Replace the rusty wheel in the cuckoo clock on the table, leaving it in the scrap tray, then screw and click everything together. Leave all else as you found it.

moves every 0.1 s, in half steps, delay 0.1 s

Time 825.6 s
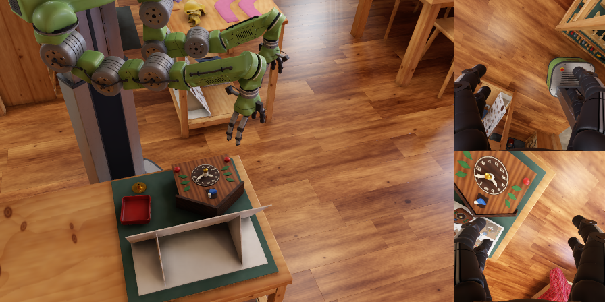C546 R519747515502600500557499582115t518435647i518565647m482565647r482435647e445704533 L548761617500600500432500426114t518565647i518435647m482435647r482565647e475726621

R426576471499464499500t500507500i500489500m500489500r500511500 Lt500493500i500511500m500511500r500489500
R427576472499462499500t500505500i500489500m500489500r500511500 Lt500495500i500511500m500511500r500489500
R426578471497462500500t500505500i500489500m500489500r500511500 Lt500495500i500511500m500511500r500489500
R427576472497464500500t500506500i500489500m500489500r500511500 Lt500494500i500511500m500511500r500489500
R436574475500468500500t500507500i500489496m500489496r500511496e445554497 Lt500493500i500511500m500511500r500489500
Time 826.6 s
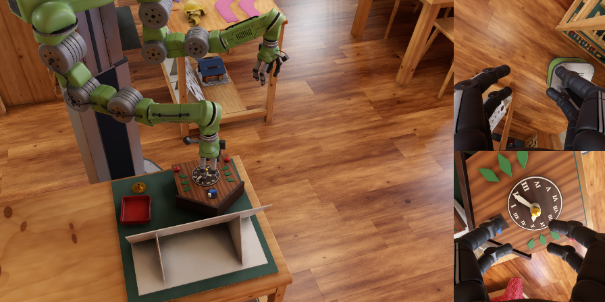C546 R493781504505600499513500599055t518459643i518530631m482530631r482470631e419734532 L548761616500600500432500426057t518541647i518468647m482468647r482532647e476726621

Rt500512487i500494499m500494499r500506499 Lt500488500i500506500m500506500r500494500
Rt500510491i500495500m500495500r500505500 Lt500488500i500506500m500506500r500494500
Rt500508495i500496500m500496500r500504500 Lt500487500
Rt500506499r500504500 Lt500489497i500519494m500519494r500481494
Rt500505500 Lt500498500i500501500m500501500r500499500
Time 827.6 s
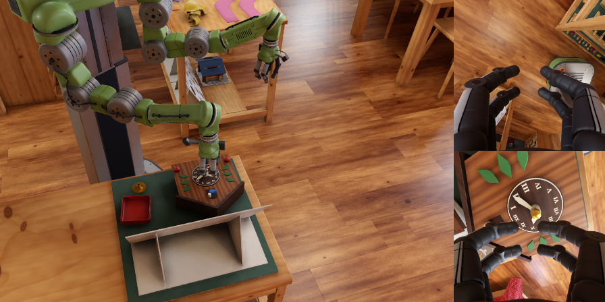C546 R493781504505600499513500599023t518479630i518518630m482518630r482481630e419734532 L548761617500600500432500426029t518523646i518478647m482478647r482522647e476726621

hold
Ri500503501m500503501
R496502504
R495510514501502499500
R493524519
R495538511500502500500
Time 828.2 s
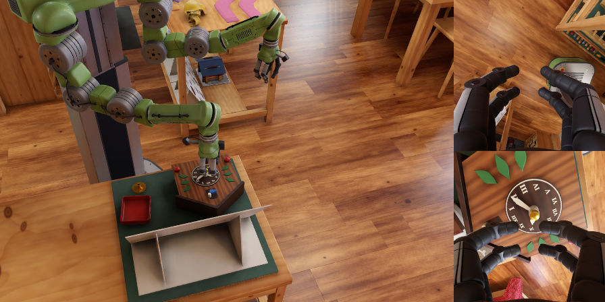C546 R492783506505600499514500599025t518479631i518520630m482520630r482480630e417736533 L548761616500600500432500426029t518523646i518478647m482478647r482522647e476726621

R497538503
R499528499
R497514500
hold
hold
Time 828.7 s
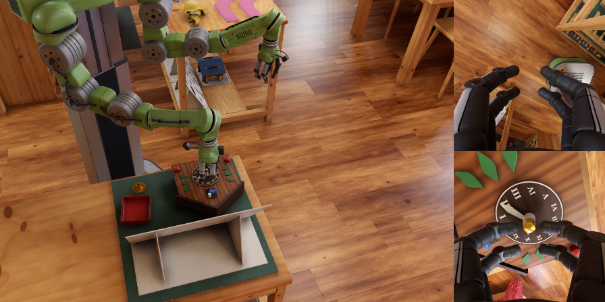C546 R492790507505600499514500599025t518479631i518520630m482520630r482480630e417739534 L548761616500600500432500426029t518523646i518478647m482478647r482522647e476726621

hold
Rt500506499i500495500m500495500r500505500
hold
Rt500506500i500495500m500495500r500505500
Ri500495500m500495500r500505500
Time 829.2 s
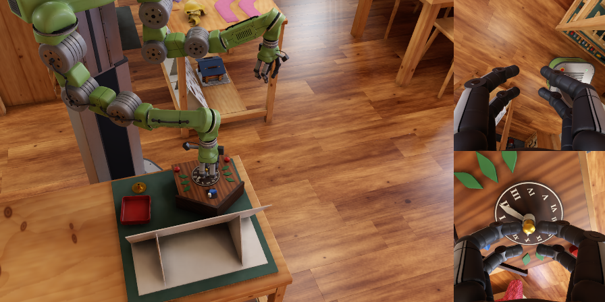C546 R492790507505600499514500599015t518485630i518516630m482516630r482484630e417739534 L548761617500600500432500426029t518523646i518478647m482478647r482522647e476726621

Rt500502500i500495500m500495500r500505500
Rt500497500i500498500m500495500r500505500
R497500500i500501500m500495500r500505500
Rm500495500r500505500
Rm500495500r500505500
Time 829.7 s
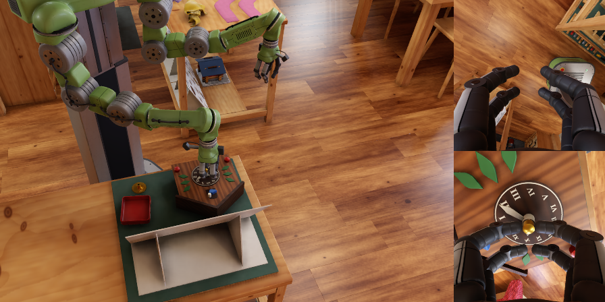C546 R492790507505600499514500599016t518483631i518515631m482509631r482491631e417739534 L548761617500600500432500426029t518523646i518478647m482478647r482522647e476726621

Rm500495500r500505500
Rt500505498i500494497m500496497r500504497
Rt500512494i500484491m500487491r500513491
Rt500517491i500477485m500480484r500520484
Rt500515491i500477485m500479484r500521484
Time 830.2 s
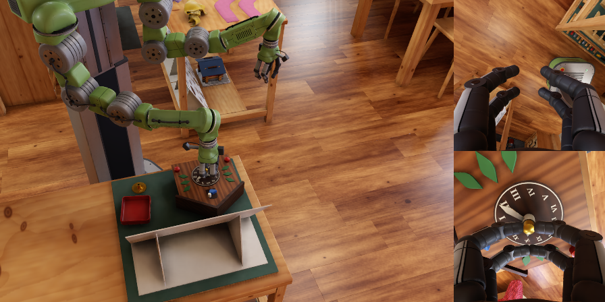C546 R492790507505600499514500599009t518487629i518512630m482506630r482494629e417739534 L548761617500600500432500426029t518523646i518478647m482478647r482522647e476726621

R499496499t500515491i500477485
R497494500m500479485
R497492500i500476484
R497492500
R497490500
hold
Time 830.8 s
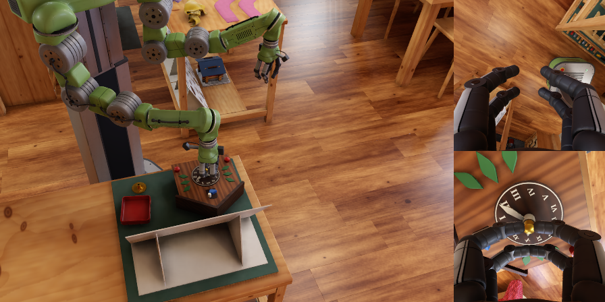C546 R492790507505600499514500599009t518488630i518512631m482505629r482495629e417739534 L548761616500600500432500426029t518523646i518478647m482478647r482522647e476726621

R497492500
R497496500
R497496500 L497498500
hold
hold
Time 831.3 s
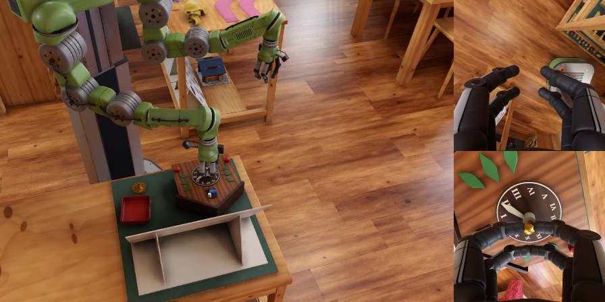C546 R492788507505600499514500599009t518488630i518512631m482505629r482495629e417738534 L548761617500600500432500426029t518523646i518478647m482478647r482522647e476726621

hold
R494474497500498500500
R490452493500494500500
R477444484500484500500
R460452473501474501500
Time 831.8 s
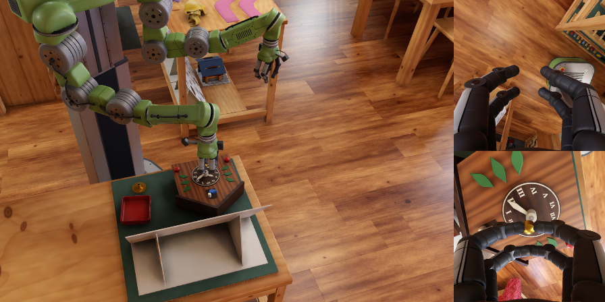C546 R490781505505600499509500600009t518488630i518512631m482505629r482495629e416735533 L548761617500600500432500426029t518523646i518478647m482478647r482522647e475726621

R451470465501466501500
R447490463501462501500
R445508462500460503500
R447514463499462501500
R447518463499462501500
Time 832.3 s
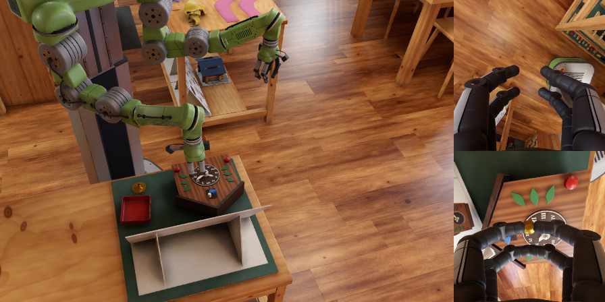C546 R477779496504600501476500597009t518488630i518512631m482505629r482495629e408733531 L547761617500600500432500426029t518523646i518478647m482478647r482522647e476726621

R445522462499462501500
R445526462501462501500
R446528461501462501500
R449528460500462500500
R451530462500462500500
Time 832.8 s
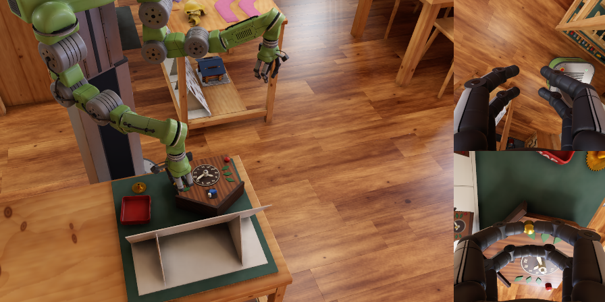C546 R464786485503600503444499583009t518488630i518512631m482505629r482495629e401735529 L547761617500600500432500426029t518523646i518478647m482478647r482522647e476726621

R455532463500462500500
R461534463499462501500
R468538464500462500500
R476540464500464500500
R490544464499464499500
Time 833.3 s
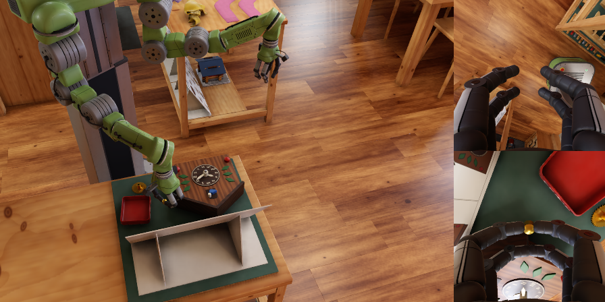C546 R456794476502600505421499561009t518488630i518512631m482505629r482495629e398736526 L547761617500600500432500426029t518523646i518478647m482478647r482522647e476726621

R505546469499464499500
R526540484499472499500
R547532500499482499500
R541532506499490499500
R523536508
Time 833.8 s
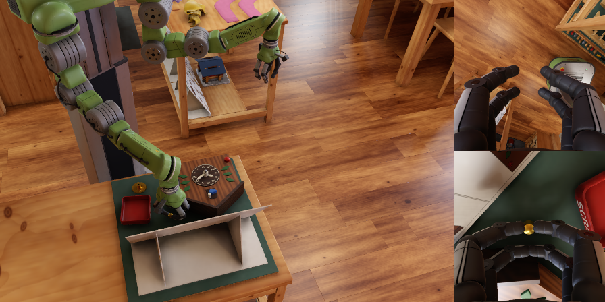C546 R463806472501600505408499539009t518488630i518512631m482505629r482495629e405739520 L548761616500600500432500426029t518523646i518478647m482478647r482522647e476726621

R506532505
R500520503
R499510501
hold
hold
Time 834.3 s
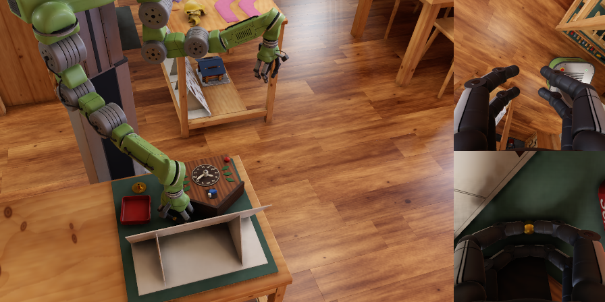C546 R464811472501600505408499539009t518488630i518512631m482505629r482495629e405741520 L547761617500600500432500426029t518523646i518478647m482478647r482522647e475726621

hold
R497500500t500508495i500487492m500489493r500511493
Rt500499500i500499500m500499500r500501500
Ri500501500m500501500r500499500
Rt500499500i500501500m500501500r500499500
R499498499t500498499i500502499m500501499r500499499
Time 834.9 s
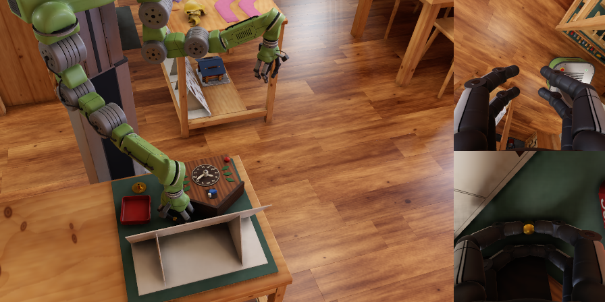C546 R464811472501600505408499539012t518486630i518514631m482507630r482493630e405741520 L547761617500600500432500426029t518523646i518478647m482478647r482522647e476726621

R499494499i500502499m500502499r500498499
R497478500t500491501i500508500m500512500r500489500
R497456503t500491501i500509500m500514501r500487501
R499426501500502500500t500495501i500506500r500488501
R502404504501506501500i500502500
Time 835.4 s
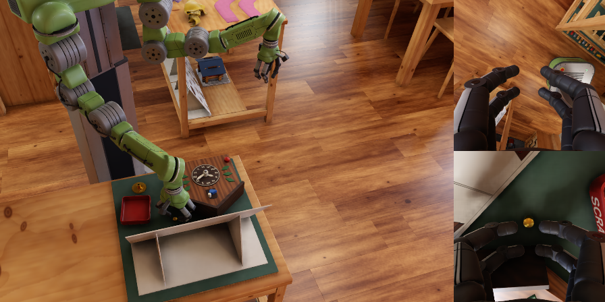C546 R464803472502600504408500540030t518477631i518522631m482519630r482481630e405738521 L547761617500600500432500426029t518523646i518478647m482478647r482522647e476726621

R506398508501510501500
R512410517501516501500m500501500
R519438523499526501500
R523470528499534501500
R526504530501538501500
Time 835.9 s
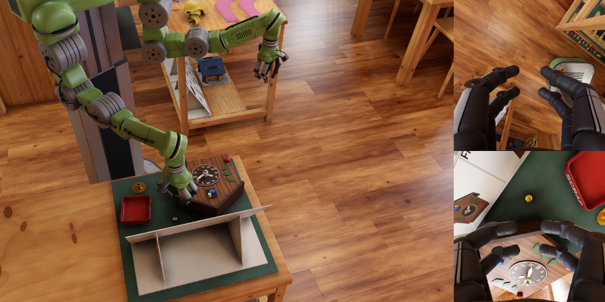C546 R468784477502600503417500556029t518478631i518522631m482521631r482478630e406731522 L547761617500600500432500426029t518523646i518478647m482478647r482522647e476726621

R526524530501538501500
R528530532500538500500
R529526533500538500500
R532514536500538500500
R534500537499538499500
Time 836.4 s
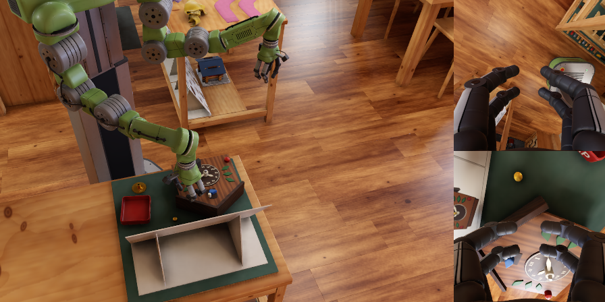C546 R475790485502600503439498579029t518478631i518522631m482521631r482478630e409735525 L547761617500600500432500426029t518523646i518478647m482478647r482522647e476726621

R537482540499538499500
R538470541500538500500
R537470540500538500500
R532476539500538500500
R528486537500538500500
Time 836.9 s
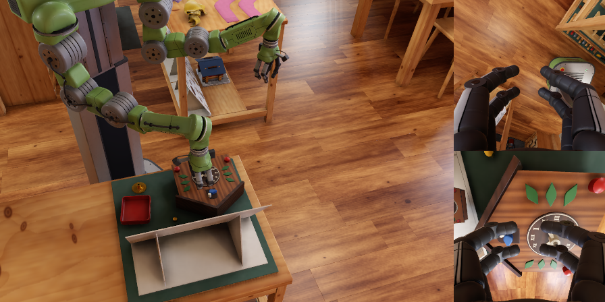C546 R486784496502600501473500596029t518478631i518522631m482521631r482478630e416735529 L548761617500600500432500426029t518523646i518478647m482478647r482522647e476726621

R524496536500538500500e515500514
R518506533499538499500e509506514
R515512534499538499500
R512518531501534499500
R509520525501528499500
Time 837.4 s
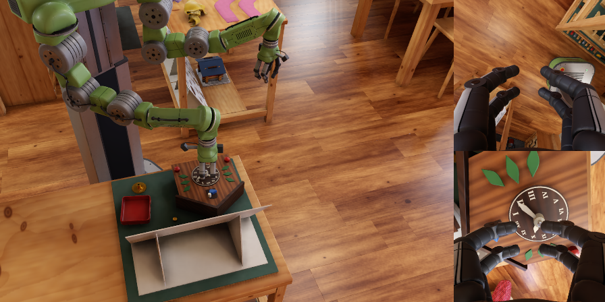C546 R491786504503600500504500600029t518478631i518522631m482521631r482478630e418736532 L547761617500600500432500426029t518523646i518478647m482478647r482522647e475726621

R505514515500516497500
R500506506499506499500
R497500500
hold
hold
R497508500
